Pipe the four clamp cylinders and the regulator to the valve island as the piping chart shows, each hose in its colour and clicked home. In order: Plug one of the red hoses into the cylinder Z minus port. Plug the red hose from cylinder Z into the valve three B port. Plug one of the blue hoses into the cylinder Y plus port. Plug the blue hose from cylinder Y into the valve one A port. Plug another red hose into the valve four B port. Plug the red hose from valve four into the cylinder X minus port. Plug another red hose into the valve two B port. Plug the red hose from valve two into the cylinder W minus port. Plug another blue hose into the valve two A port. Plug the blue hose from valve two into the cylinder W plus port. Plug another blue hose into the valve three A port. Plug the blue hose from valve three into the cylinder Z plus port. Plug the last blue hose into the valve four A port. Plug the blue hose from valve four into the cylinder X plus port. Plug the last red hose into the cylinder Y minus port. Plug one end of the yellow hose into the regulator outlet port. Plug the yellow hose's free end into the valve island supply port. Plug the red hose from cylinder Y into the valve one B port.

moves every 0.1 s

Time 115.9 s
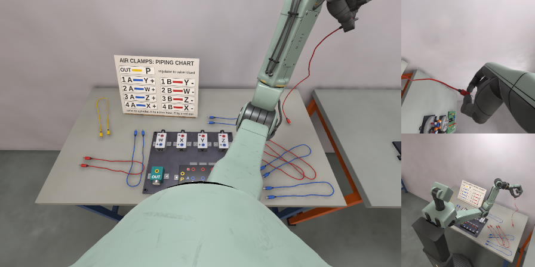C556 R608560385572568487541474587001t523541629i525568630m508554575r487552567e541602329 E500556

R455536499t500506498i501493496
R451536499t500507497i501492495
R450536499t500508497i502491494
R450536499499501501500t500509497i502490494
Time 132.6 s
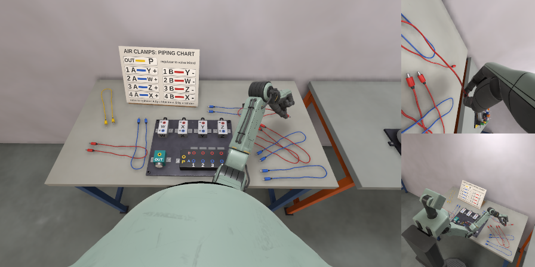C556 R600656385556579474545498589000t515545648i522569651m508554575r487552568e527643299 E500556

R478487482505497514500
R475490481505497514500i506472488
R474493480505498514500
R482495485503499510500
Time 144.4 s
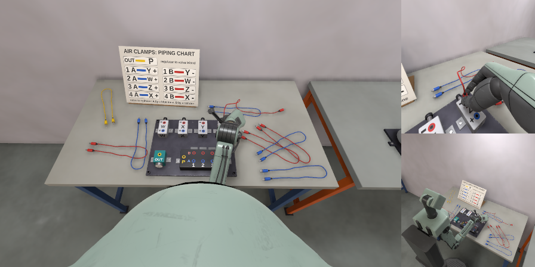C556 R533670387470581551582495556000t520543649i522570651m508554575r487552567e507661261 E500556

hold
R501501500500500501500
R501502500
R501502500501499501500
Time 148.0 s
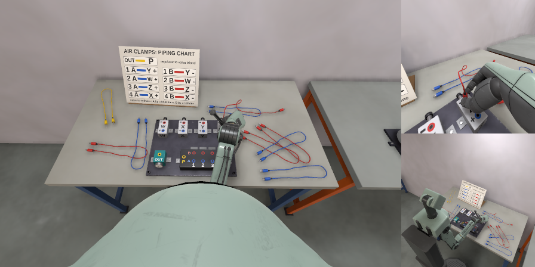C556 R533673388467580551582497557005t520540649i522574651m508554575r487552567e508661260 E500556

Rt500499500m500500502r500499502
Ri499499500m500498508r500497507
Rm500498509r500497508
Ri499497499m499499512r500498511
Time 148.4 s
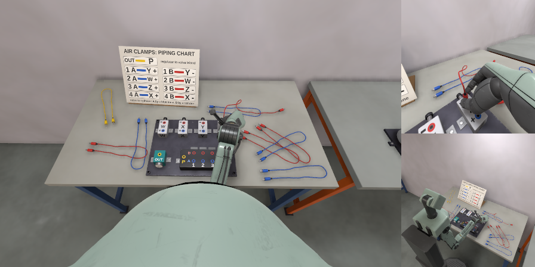C556 R533673388467580551582497557007t520538648i521576651m508553580r487549571e508661261 E500556

R499500501t499504500i500494499
Ri501494500
Rt500504500r500500501
Rt501505499i501495499
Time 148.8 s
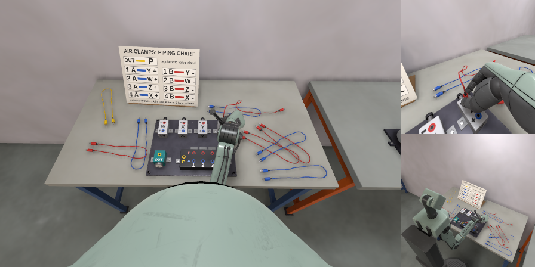C556 R532672388467580551582497557002t519541649i521571651m507552590r487548580e508661261 E500556

Rt502518494i503483493m500500497r500500497
Rt503530487i505471486m501500496r500500496
Rt504533485i506468484
R500500500t504534485i506468484m500500496r500500496
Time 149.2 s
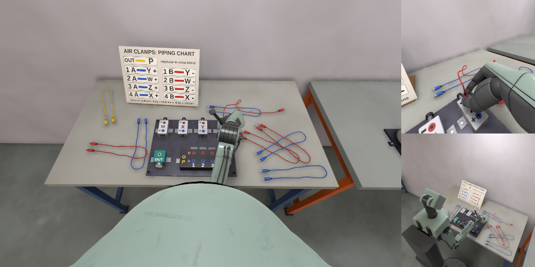C556 R532673388467580551582497557000t520543648i523569650m508553587r487548577e508661261 E500556

R501501499m500500496
R501503499m500500496r500500497
R500505499m500500496r500501497
R500507499
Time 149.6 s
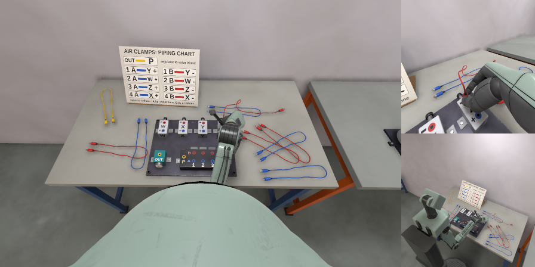C556 R532673388467579552582497557000t519543648i522569650m508553582r487549573e508661260 E500556

R500509500m500500496r500501497
R500511500
R500512499m500500497r500501497
R500512499m500501497
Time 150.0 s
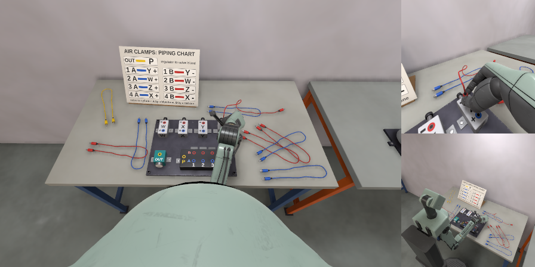C556 R533674388467579552582496557000t520543648i522569650m508553578r487550569e508661260 E500556

hold
R500511500r500502499
hold
hold
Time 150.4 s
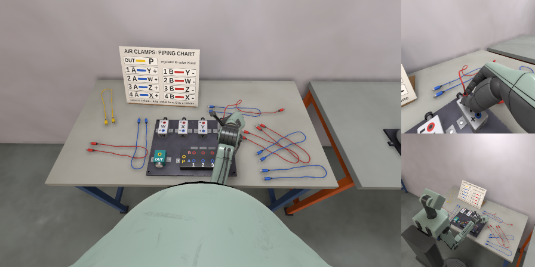C556 R533674388467579552582496557000t521543648i522569650m508554576r487552568e508661260 E500556

hold
R500508500
R500509499
hold
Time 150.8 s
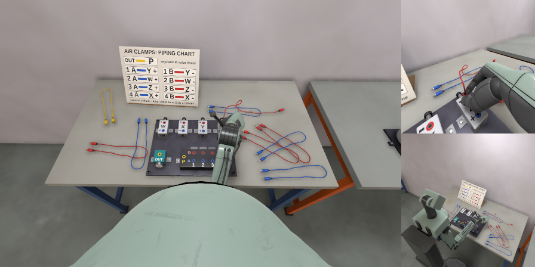C556 R533675388467579552582496557000t521543648i522569650m508554576r487552567e508661260 E500556

R501510499
hold
hold
R500510499
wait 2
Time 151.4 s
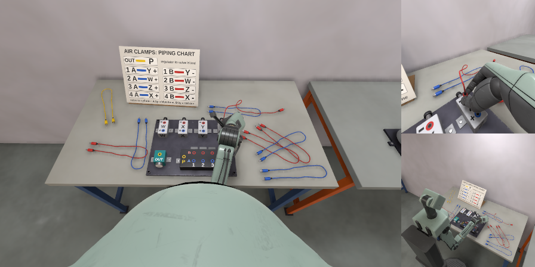C556 R533675388467579552582496557000t521543648i522569650m508554576r487552567e507661259 E500556

R500504500t501517494i503483494
R500499501t499500500i500499500
R500499501t500499500i500501500
R500499500
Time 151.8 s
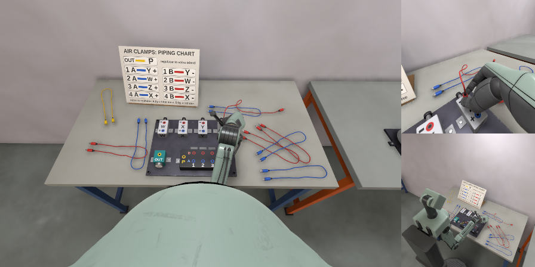C556 R533674388467579551582497557003t520540649i521570650m508554576r487552567e507661260 E500556

R500498499t501501499i500501499
R501495498t501500500
R503489496t500496500i499504500m500500501r500500501
R504483494t500493500i499507500m500500502r500498505
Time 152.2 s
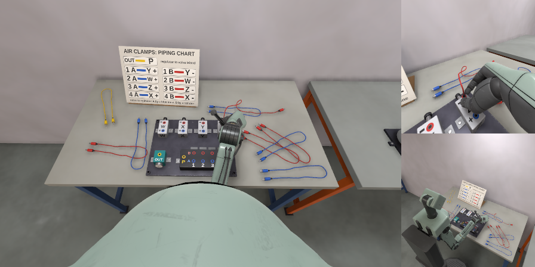C556 R534671386467579551582497557006t521539648i521573650m508554576r487552568e508661260 E500556

R506475492t499494500m500499509r500499506
R507470490t499497500i499503500m500499506r500499506
R506468490m500499509r500499506
R506470492m500500506r500498505
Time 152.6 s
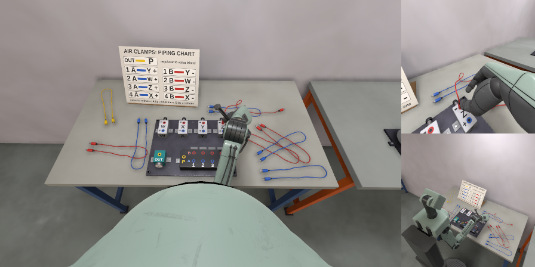C556 R536657382468579552582497557012t520534648i520578650m508552585r487550576e509660262 E500556

R505478495m500500506r500498505
R502487496
R501493498
hold
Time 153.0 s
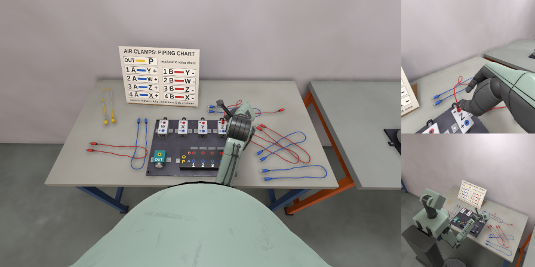C556 R537652381468579551582497557012t520534648i520578650m508552589r487548580e510660265 E500556

hold
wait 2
R504500502499498499500i500501500
R509500504497496497500t500507499i501494499m500500499r500500499
R516500506494494495500t500501500i500500501m499500501r499500500
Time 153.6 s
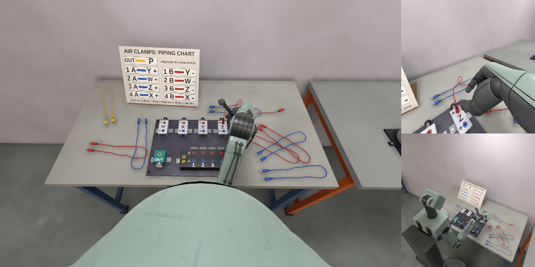C556 R539652381468581548580496560010t520535648i521577650m508552589r487548580e512659267 E500556

R523499509491491493500t500504499i500497499m499500500r500500499
R531498512489487491500t500498501i500502501m500500501r500500501
R538497514488485489500
R542496516489485487500
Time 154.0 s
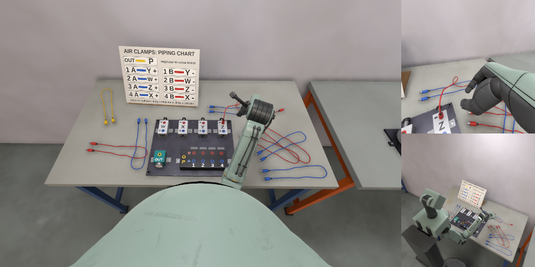C556 R553652386472592529567497574009t520536649i521577650m508552589r487548580e522653282 E500556

R545496517490485486500t500499500
R548496517490486486500
R551496517491486486500
R551497517493486486500
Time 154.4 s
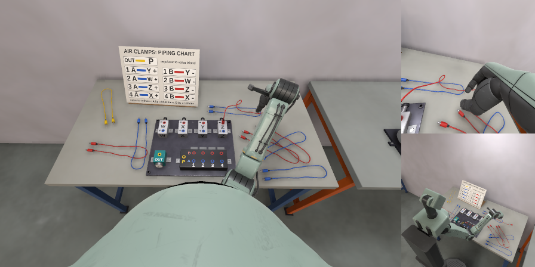C556 R575651392488599509547498588010t520536649i521577650m508552590r487548580e535642296 E500556

R551499517495487486500
R547502515496487485500
R542503514496488486500
R536504512497489487500
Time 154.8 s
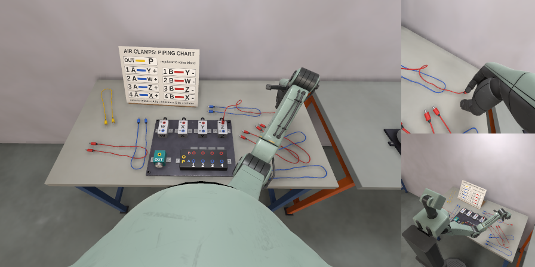C556 R594651398505600501530498595010t520535649i521577650m508552590r487548580e545631305 E500556

R531503510499490488500
R528503509499491489500
R525502508499492490500
R520502506500494491500
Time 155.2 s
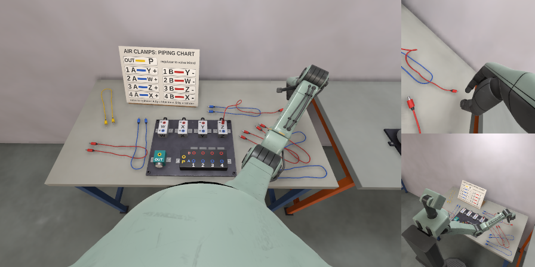C556 R611652403523597498513499599010t520535649i521577650m508552590r487548580e550625308 E500556

R515502505501495493500
R510501504501496495500
R507500502500498497500
R503501501500499498500
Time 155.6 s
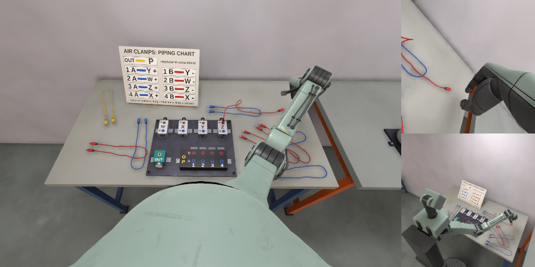C556 R616653405530595500507498600010t520535649i521577650m508552590r487548580e552623309 E500556

hold
hold
hold
hold
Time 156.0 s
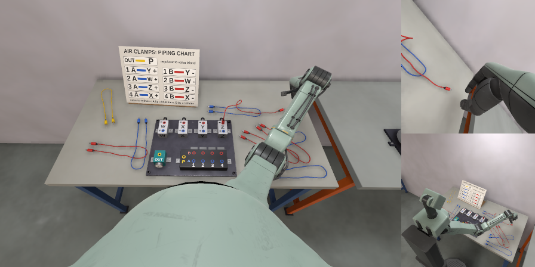C556 R617653405531595501506497600010t520535649i521577650m508552590r487548580e552623309 E500556

B504500500
B515500500
B529500500
B538500500
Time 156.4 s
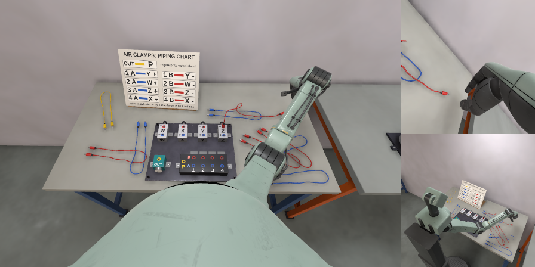C556 R617652405531595501506497600010t520535649i521577650m508552590r487548580e552623308 E500556

B539500500
R500501501 B532500500
B518500500
hold
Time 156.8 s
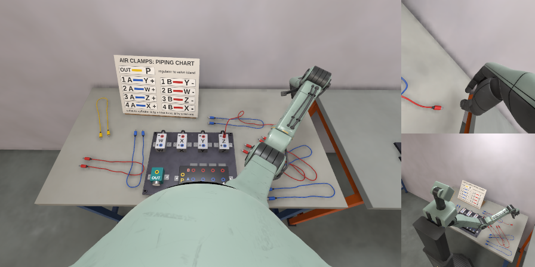C556 R617654404531595500506498600010t520535649i521577650m508552590r487548580e552623307 E500556

hold
hold
hold
hold
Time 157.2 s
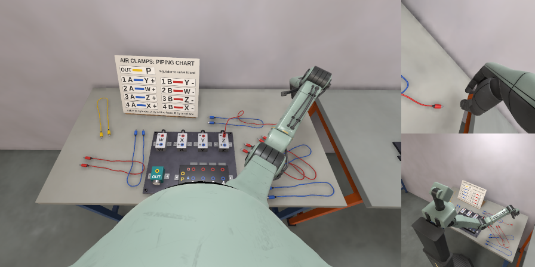C556 R617653405531595501506497600010t520535649i521577650m508552590r487548580e552623309 E500556

hold
hold
R500502499
R500506500
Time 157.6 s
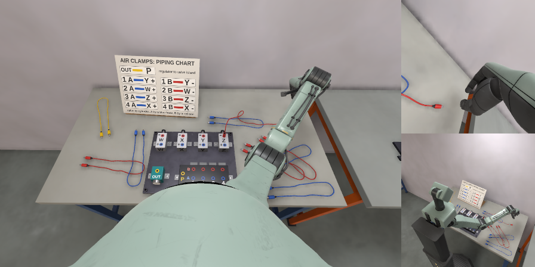C556 R617654405531595501506497600010t520535649i521577650m508552590r487548580e552623309 E500556

R500510500
R500512499
R500512498
R501511498
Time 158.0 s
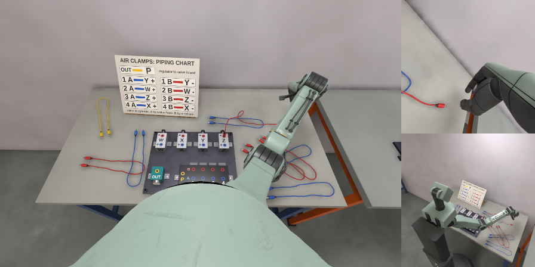C556 R617659405531595501506497600010t520535649i521577650m508552590r487548580e551625307 E500556

R501509499
R500507500
hold
hold
